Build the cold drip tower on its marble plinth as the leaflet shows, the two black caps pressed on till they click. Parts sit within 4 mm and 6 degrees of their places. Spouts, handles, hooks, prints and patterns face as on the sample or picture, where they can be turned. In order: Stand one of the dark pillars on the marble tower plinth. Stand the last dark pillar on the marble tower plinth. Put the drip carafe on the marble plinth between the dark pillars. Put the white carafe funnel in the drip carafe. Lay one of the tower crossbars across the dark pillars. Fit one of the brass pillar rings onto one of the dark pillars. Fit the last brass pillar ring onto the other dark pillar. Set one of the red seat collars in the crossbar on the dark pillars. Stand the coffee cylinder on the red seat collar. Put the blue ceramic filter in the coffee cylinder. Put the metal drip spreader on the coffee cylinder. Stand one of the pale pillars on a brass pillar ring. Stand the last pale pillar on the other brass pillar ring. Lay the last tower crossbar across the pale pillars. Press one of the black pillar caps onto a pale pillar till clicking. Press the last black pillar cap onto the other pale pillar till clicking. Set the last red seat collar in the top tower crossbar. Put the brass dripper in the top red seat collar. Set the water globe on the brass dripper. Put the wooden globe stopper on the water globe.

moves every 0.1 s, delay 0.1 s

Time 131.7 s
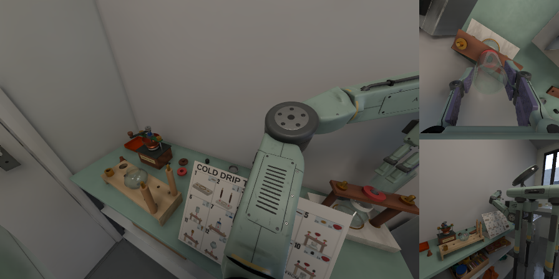C535 R630571312500600500402500480052e544538313

R500513501
R500507500
hold
hold
R500500500500500500517
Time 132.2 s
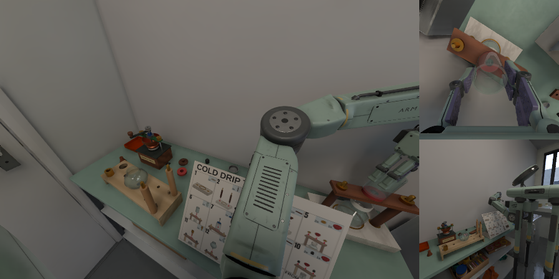C535 R630577313500600500402500480052e544541315

hold
hold
hold
hold
hold
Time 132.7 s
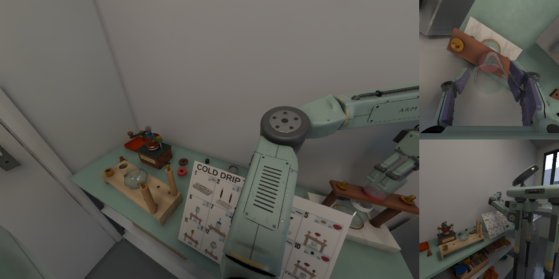C535 R630577313500600500402500480070e544541315

R500499500
R500492500e501493496
R500484500
R500477500
R500476500
R499481499
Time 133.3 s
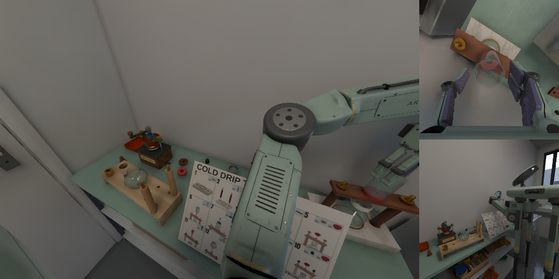C535 R630571313500600500402500480070e544538313

R497489495
R492494486
R486496476e486492502
R479497465e480490503
R475498457e482497506
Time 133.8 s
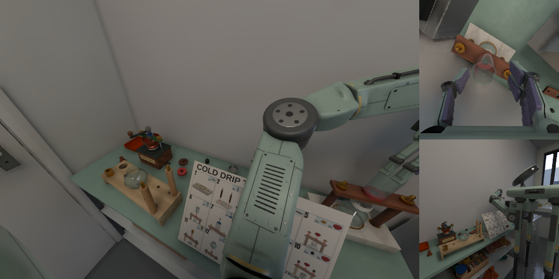C535 R627565307500600500402500480070e542534312

R473499455e486504508
R473501455
R475503457
R477504461
R483504471
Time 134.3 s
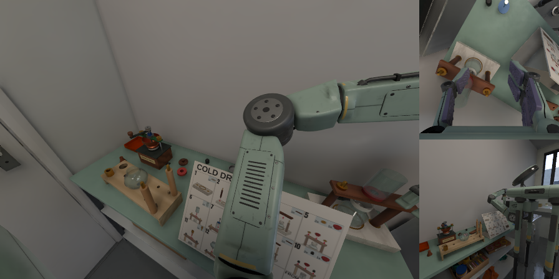C535 R614565284501600501402501480070e534533315

R489504481
R495503490
hold
R500500500
hold
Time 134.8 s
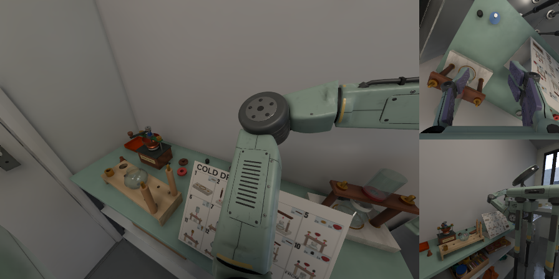C535 R608567275500600500402500480070e532533315

hold
B499496503
B498490508
B497483514
B496477520
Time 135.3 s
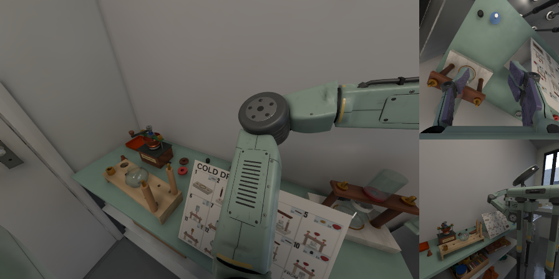C535 R608567276500600500402500480070e532533315

B495471525
B494466529
B494462532
B494459535
B493458536
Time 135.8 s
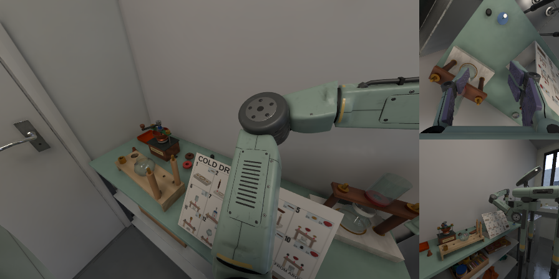C535 R608567276500600500402500480070e532533315

B493458536
B494459535
B494462532
B495465530
B495470526
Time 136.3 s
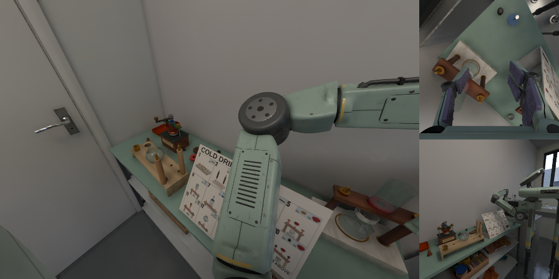C535 R608567276500600500402500480070e532533316

B496476521
B497482516
B498489510
hold
hold
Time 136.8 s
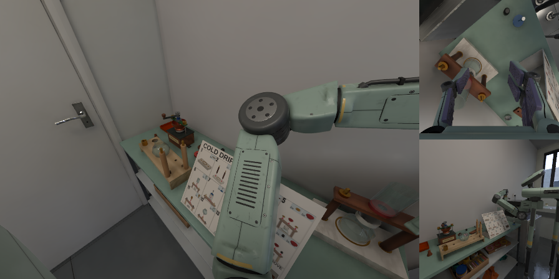C535 R608567276500600500402500480070e532533315

hold
hold
hold
hold
R499501499500500500479
R497506495
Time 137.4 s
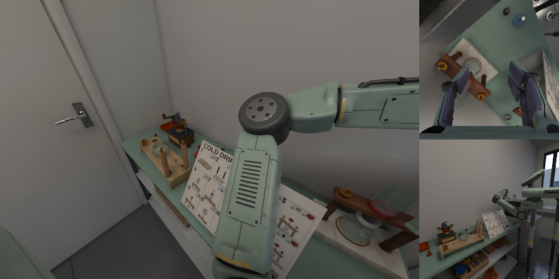C535 R608567276500600500402500480070e532533315

R493513490
R487523483
R482531476
R479536471e499516509
R478538470e505523511
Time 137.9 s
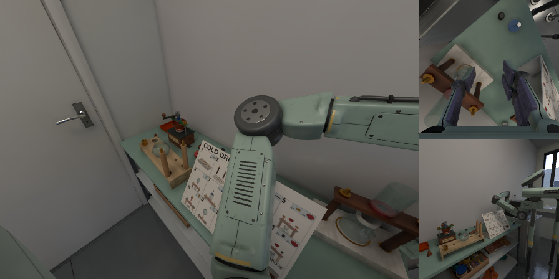C535 R602578267500600501402500480049e530535317

R479539470e506520509
R478540469
R477540468
R478539470
R480537473
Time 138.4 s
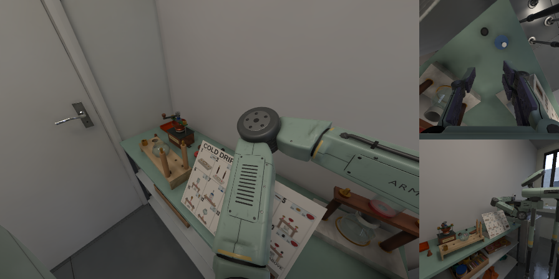C535 R591598251500600501402500480049e533543320

R483535476
R488527483
R493519490
R497509496
hold
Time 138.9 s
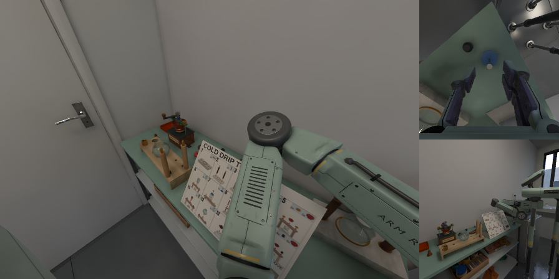C535 R584613242500600500402500480049e539546319

R500500500
hold
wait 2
R500507500500500500478
R500514500
R500516500
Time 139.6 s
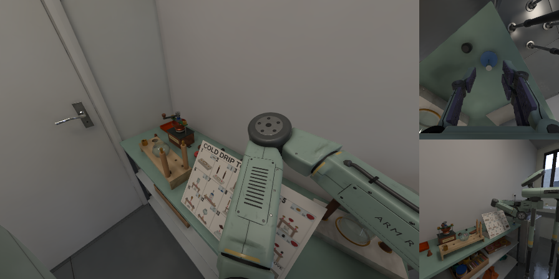C535 R584614242500600500402500480047e539546320

R500513500
R500508500
hold
hold
R500500500500500500473
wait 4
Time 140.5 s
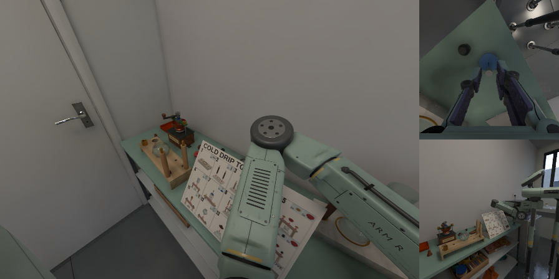C535 R584620242500600500402500480027e540549320

hold
hold
hold
hold
hold
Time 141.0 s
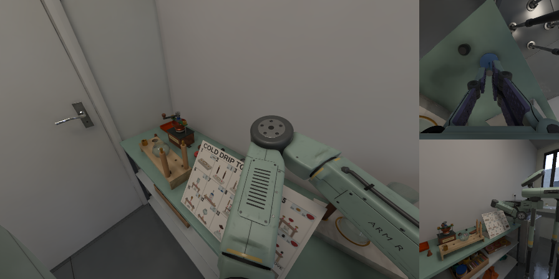C535 R584620242500600500402500480010e540548320

R500498500
R500491500
R500483501
R503472505500498500500
R507464510500496500500e486487499
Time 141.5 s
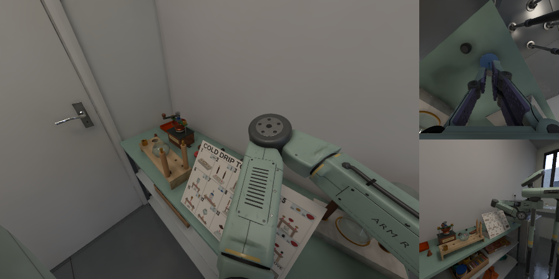C535 R584616242500600500402500480009e539547320

R513460518500493500500e483486499
R518458526500491500500e483488500
R521459531500489501500e485489500
R521460532500488501500
R521460531501488500500
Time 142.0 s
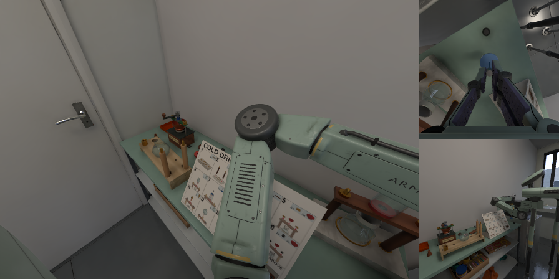C535 R591596252500600499405500467009e531541320

R521459531501489500500
R520459531501489500500
R520457531500489499500
R519459530500489499500
R520459530500488499500
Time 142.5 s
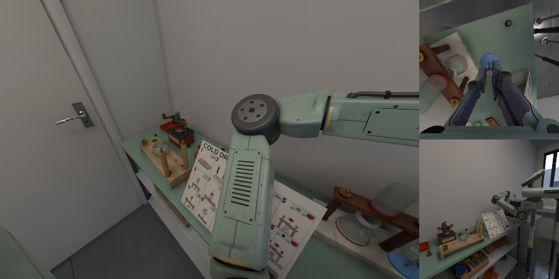C535 R603571270500600499415500447009e529535317

R521460531500487499500
R522462532499486499500
R525467535499484499500
R527476537500483498500
R526489536501483499500
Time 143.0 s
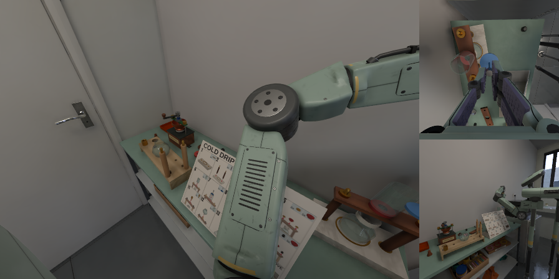C535 R615552287502600497432499427009e533528311

R524500532501484500500
R520506524502488502500
R513506516503492502500
R507504507
hold
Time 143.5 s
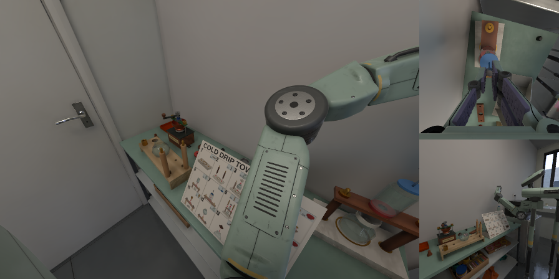C535 R624552300500600499449500414009e542528308

hold
hold
R500503501
R500506501
R500509501
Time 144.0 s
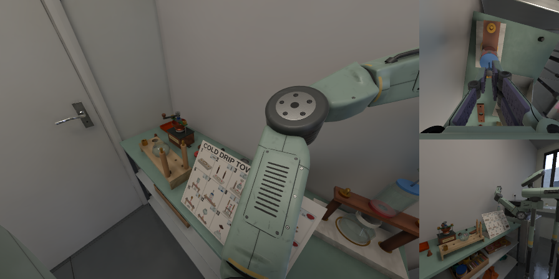C535 R625553300501600500449500414009e542528308

R500511500
R500516500
R500521500
R500524500e496507507
R500524500e496507507
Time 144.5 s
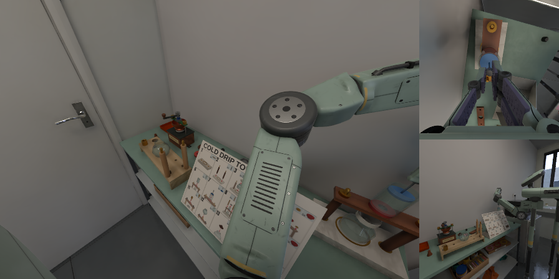C535 R625561300501600500449500414009e541531311

R500521500e497507506
R500516500500500500500
R500510500
hold
R500500500
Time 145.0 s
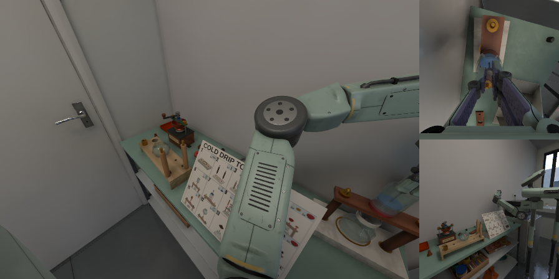C535 R625569300500600500449500414009e539534314

hold
hold
hold
R500500500500500500511
hold
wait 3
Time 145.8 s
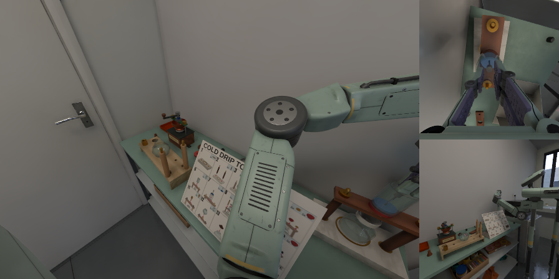C535 R625569300500600500449500414018e539534314

hold
R500497500
R500491500
R497487503
R492489509500499500500
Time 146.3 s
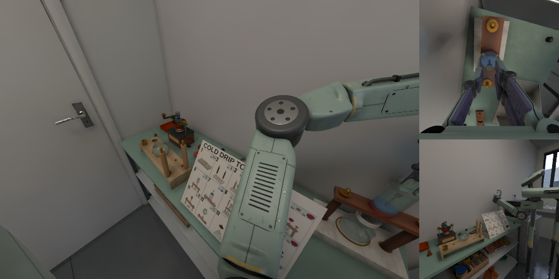C535 R625567301500600500449500414021e539534313

R484493520499498500500
R476498530499497499500
R469504537499496499500e465503513
R466508541499495499500e461505513
R465512543500495499540e461509512
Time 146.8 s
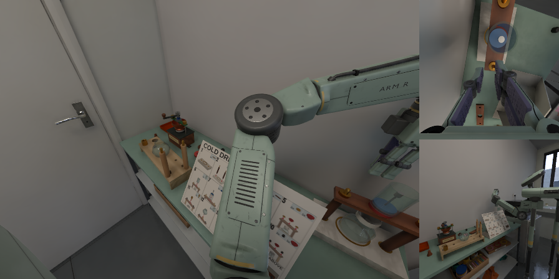C535 R613566314502600499453500411021e529534317

R466515542500495499540e463512511
R466517541500495499540e465513510
R465519541499496499539e467514509
R466520540499496499500e468515507
R467520540500496499500e471514505
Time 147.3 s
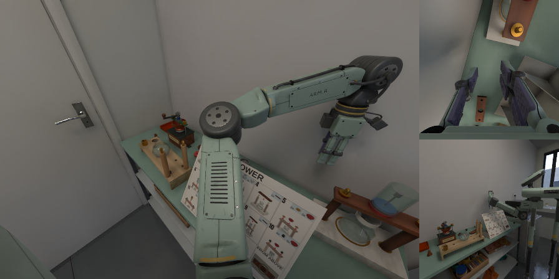C535 R595574336504600498461500408044e510541323

R467520540500496500500e473513503
R467520540500495499500
R466520540500495499500
R465519540500495499500
R466519539500496499500
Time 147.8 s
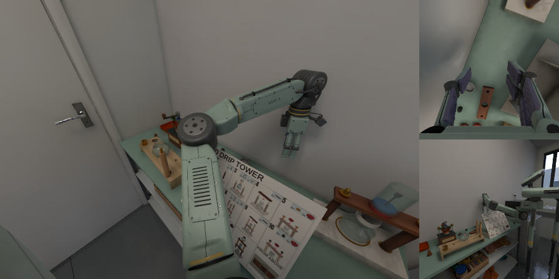C535 R577585357507600498469500405063e495549325

R466519539500496499500e482512500
R466520539500495499500e484510499
R466521539500495499500e486511499
R468522537500495499500
R471523535500496499500
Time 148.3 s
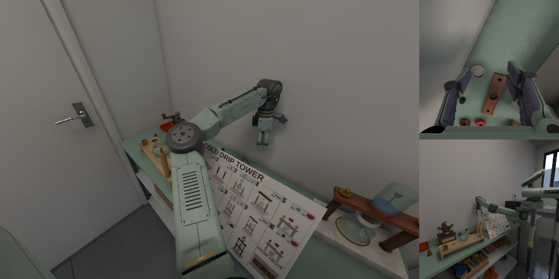C535 R559595378509600497477499403063e486556325

R478521528501497499500
R486517520501497500500
R493510512
R498505504
hold
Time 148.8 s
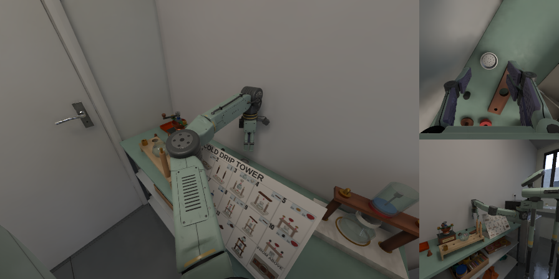C535 R551604389510599498482500402063e484562326

hold
hold
Re500490498
Re500478495
Re502470493
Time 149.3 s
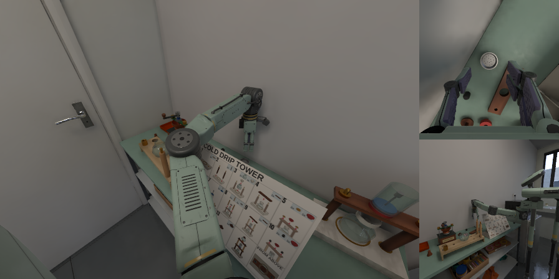C535 R551604389510600498482500402063e484561325

Re503468491
Re506469491
Re509469491
Re511471491
Re512473491
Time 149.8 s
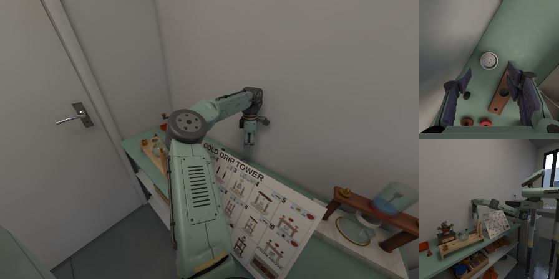C535 R551604389510600498482500402063e487545321

Re514475491
Re512482493
hold
hold
hold
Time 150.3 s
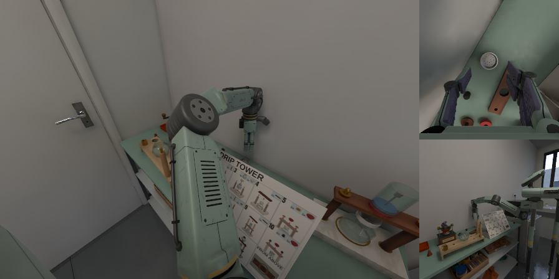C535 R551604389510599498482500402063e492534317

R499508500
R499518500e491514506
R499528500e486525510
R499533500e485530511
R499536500e486533510
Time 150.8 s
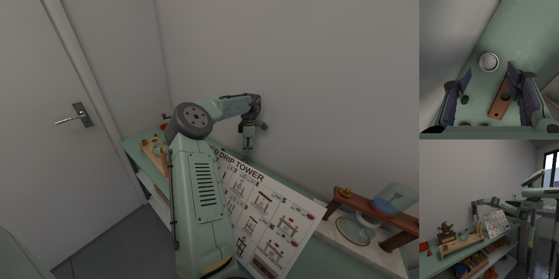C535 R551612389510599498482500402063e489540319

R500534500e488532509
R500533500
R499529500
R500522500
R500515500
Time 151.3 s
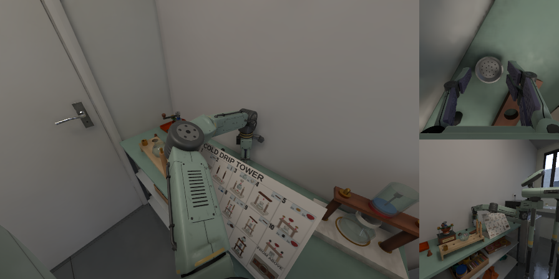C535 R550629389510599498482500402063e484554324

R500508500
hold
hold
R500500500500500499477
hold
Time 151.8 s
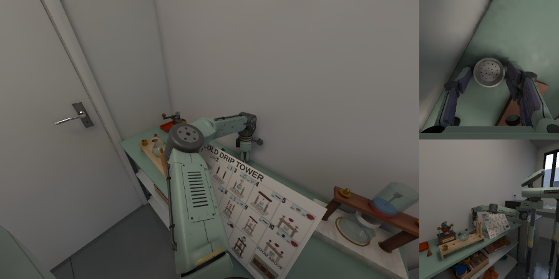C535 R550632389510599498482500402063e484556324

R500500500500500500500
hold
hold
hold
R500498500
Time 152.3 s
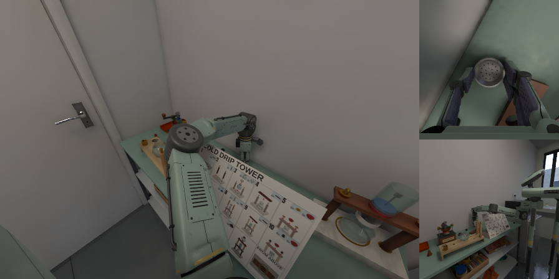C535 R550632389510599498482500402052e484556324

R500492500
R501483499
R504474495500501500500
R509467489
R516466479499502500500e499486495
